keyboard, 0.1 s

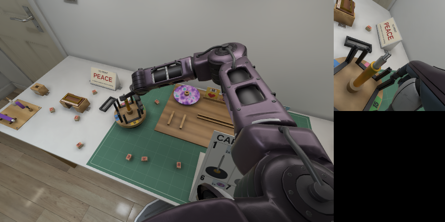R -133 526 443, 3 100 -4, -47 5 88, 58, tips 12 -9 103, 13 85 105, 5 37 55, -8 36 48, -19 35 44. Base. Head -26 54. Camera 1429, 0 81 59, 100 0 0

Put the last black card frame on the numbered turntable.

> thumb 0 -1 0 middle 0 1 2 ring 0 0 -2 little 0 0 2
